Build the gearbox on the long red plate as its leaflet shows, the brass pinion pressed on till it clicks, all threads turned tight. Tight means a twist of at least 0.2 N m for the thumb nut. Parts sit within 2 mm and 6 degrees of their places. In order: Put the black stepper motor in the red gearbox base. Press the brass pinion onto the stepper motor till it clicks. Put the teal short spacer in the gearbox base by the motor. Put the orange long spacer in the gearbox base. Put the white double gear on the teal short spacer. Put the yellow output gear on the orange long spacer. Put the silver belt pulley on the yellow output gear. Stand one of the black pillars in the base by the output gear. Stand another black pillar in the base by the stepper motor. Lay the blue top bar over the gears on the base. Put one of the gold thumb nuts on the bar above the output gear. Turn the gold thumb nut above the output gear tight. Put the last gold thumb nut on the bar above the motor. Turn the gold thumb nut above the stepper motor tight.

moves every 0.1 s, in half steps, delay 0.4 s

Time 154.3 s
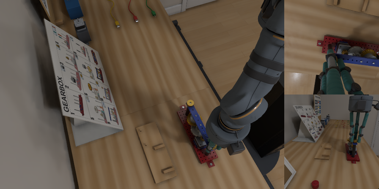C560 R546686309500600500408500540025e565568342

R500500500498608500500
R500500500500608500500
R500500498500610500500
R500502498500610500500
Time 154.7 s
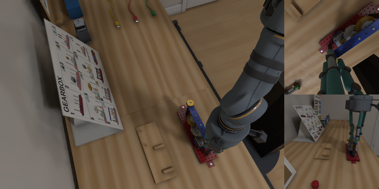C560 R546686309500600500479500598025e567570344

R500502498500608500500
R500502500500608500500e511514509
R500502500500610500500
R500502500498610500500
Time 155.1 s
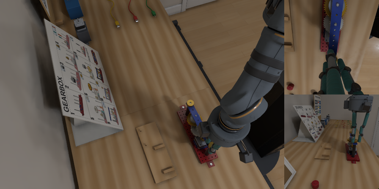C560 R546686309500600500558500581025e568571344

R500502498500606500500
R500502498500584500500
R500502498500558500510
R500502498500532500500
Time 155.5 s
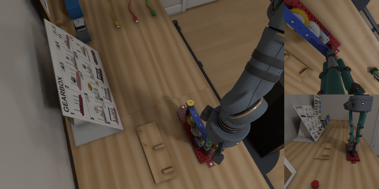C560 R546686309500600500599500512025e570573346

hold
R500500500
R500498502498492500500
R500498502498456500500
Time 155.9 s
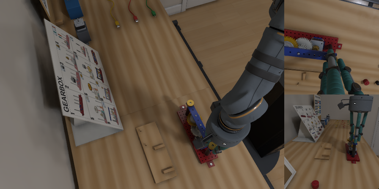C560 R546686308500600500594500465031e570574346

R500500500500416500500
R500502500502398500500
R498500498500394500500e492494496
R500500500500394500500
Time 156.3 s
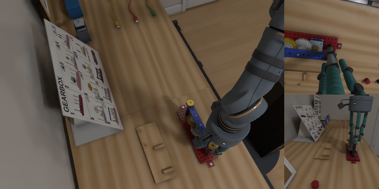C560 R546686309500600499598500478035e570574346

R500500502500394500500
R500500500500394500500
R500500500500396500500
R500500500500396500500e498498498
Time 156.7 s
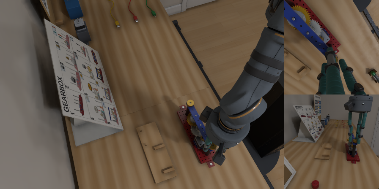C560 R546686308500600499584500554035e569572345

R500500500500394500500
R500500500500394500500
R500500498500396500500
R500500500500396500500
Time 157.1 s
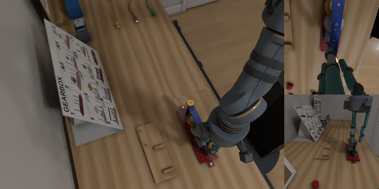C560 R546686308500600500519500598035e567570344

R500500502500394500500
R500500500500394500500
R500500500500396500500
R500500500500396500500e500498500
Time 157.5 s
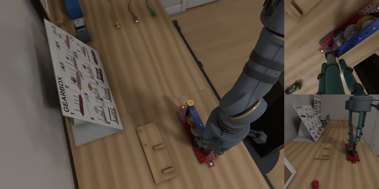C560 R546686308500600499451501587035e566569343

R500500500500394502500
R500498500500394502500
R500500500500396500500
R500502500500396500500
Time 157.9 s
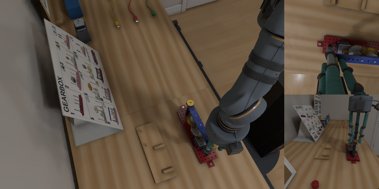C560 R546686309501600500403501525035e565567342

R500500500500394500500
R500498500500394500500
R500500500500396500500e498502498
R500502500500396502500
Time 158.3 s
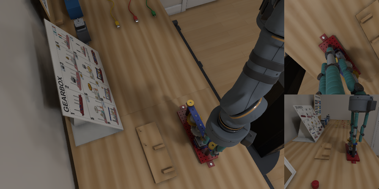C560 R546686308500600499415500448035e564566341

R500500500500394502500
R500498500500394500500
R500500500500404500500
R500502500500440502500
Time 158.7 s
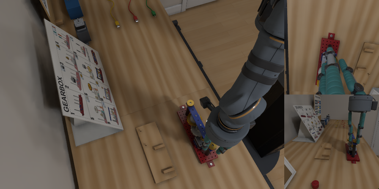C560 R546686309500600499488499401035e563565340

R500500500
hold
hold
R500500500500500498465
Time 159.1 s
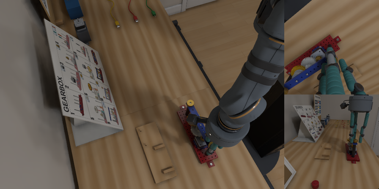C560 R546686308500600499549499413035e563564339

hold
hold
hold
hold
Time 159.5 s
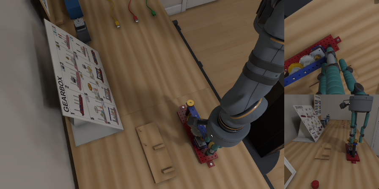C560 R546686308500600499552499415035e563564339

hold
R500500498500508500500
R500500498500546500500
R500500498500586500500e506504506
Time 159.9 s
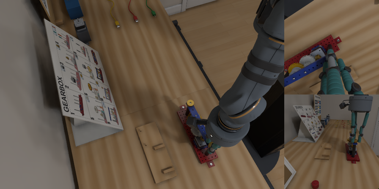C560 R546686309501600499552499415025e562564339

R500500498502606500500
R500500500500610500500
R500500500500610500500
R500500500500608500500e506508506
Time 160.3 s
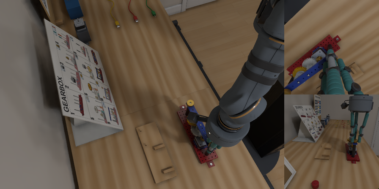C560 R546686309500600499530499405025e562564339

R500500498500608498500
R500500500498610498500
R500500500500610500500
R500500500500610500500
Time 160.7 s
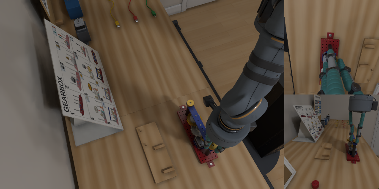C560 R546686309500600500442500419025e564566340

R500500500500610500500e508510508
R500500500498610500500
R500500500498608500500
R500502498500608500500
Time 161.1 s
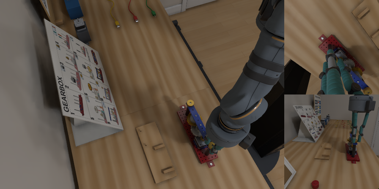C560 R546686309500600500401500489025e564567341

R500502498500610498500
R500502500498610498500
R500502500498610500500
R500502498500610500500e510510509
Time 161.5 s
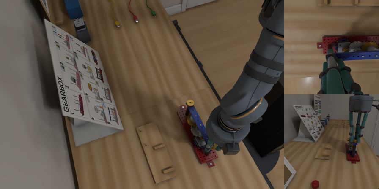C560 R546686309500600500418500558025e566568342

R500502498500608500500
R500502498500608500500
R500502498500610500500
R500502498500610500500
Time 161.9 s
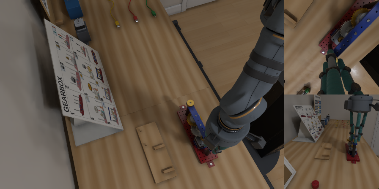C560 R546686309500600500489500599024e566569343

R500502498500610500500e511512509
R500502498500608500500
R500502498500608500500
R500502498500606500500
